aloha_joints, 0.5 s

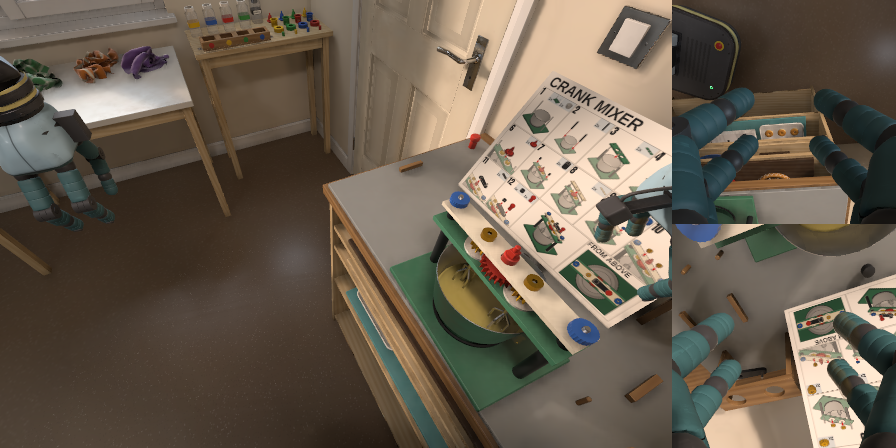R joints 113 86 -90 131 96 -114 39, 339 -360 1117, 3 -22 -97, 100 9 1, 63, tips 19 -40 131, 19 40 131, -19 40 131, -19 -40 131. L joints 96 72 -74 110 100 -109 -120, 418 323 1125, 0 0 -100, 94 34 0, 38, tips 19 27 131, 19 -27 131, -19 -27 131, -19 27 131. Torso joints 733. Base. Head 0 50. Camera 130 0 1428, 64 0 -77, 0 -100 0
[1.679, 1.252, -1.299, 1.922, 1.741, -1.905, -2.089, 0.34, 0.019, 0.027, 0.131, 0.019, -0.027, 0.131, -0.019, -0.027, 0.131, -0.019, 0.027, 0.131, 1.971, 1.497, -1.564, 2.288, 1.677, -1.989, 0.679, 0.57, 0.019, -0.040, 0.131, 0.019, 0.040, 0.131, -0.019, 0.040, 0.131, -0.019, -0.040, 0.131, 0.733, 0.000, 0.000, 0.000, 0.002, 0.873]

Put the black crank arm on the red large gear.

[1.673, 1.255, -1.302, 1.928, 1.736, -1.897, -2.089, 0.34, 0.019, 0.027, 0.131, 0.019, -0.027, 0.131, -0.019, -0.027, 0.131, -0.019, 0.027, 0.131, 1.943, 1.651, -1.547, 2.152, 1.616, -2.018, 0.672, 0.57, 0.019, -0.040, 0.131, 0.019, 0.040, 0.131, -0.019, 0.040, 0.131, -0.019, -0.040, 0.131, 0.736, 0.000, 0.000, 0.000, 0.003, 0.873]
